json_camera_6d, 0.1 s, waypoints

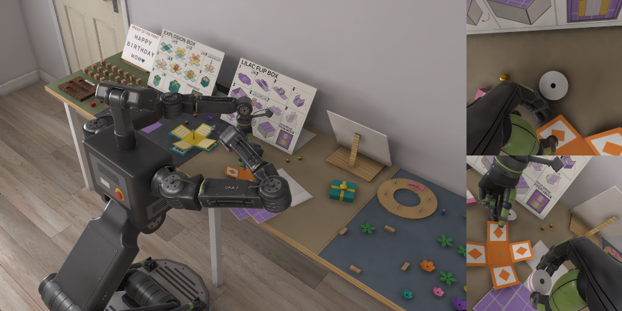R 57 33 1853, 1 77 64, 69 -47 55, 28, tips 15 25 124, 24 69 125, 6 68 125, -10 43 56, -22 42 51. L 60 -1 2072, -3 100 -2, -5 -3 -100, 26, tips 15 -26 124, 23 -67 125, 6 -67 126, -10 -40 66, -21 -39 60. Base. Camera 1340, -1 -78 -63
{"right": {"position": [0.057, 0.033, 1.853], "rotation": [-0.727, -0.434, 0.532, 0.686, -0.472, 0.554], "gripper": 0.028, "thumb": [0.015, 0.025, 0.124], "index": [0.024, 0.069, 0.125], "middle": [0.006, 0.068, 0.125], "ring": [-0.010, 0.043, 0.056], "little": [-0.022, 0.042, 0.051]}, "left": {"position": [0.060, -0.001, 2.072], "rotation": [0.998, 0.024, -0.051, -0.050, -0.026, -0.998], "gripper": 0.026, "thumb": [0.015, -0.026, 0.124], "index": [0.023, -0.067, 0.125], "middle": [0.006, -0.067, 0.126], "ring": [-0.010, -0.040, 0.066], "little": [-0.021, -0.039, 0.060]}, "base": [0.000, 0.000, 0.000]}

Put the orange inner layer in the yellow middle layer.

{"right": {"position": [0.056, 0.032, 1.853], "rotation": [-0.733, -0.424, 0.531, 0.680, -0.466, 0.566], "gripper": 0.013, "thumb": [0.015, 0.034, 0.122], "index": [0.022, 0.063, 0.124], "middle": [0.006, 0.064, 0.124], "ring": [-0.011, 0.043, 0.056], "little": [-0.022, 0.042, 0.051]}, "left": {"position": [0.060, 0.007, 2.070], "rotation": [0.999, 0.018, -0.049, -0.048, -0.015, -0.999], "gripper": 0.026, "thumb": [0.015, -0.027, 0.124], "index": [0.023, -0.067, 0.125], "middle": [0.006, -0.067, 0.125], "ring": [-0.010, -0.040, 0.065], "little": [-0.021, -0.039, 0.059]}, "base": [0.000, 0.000, 0.000]}
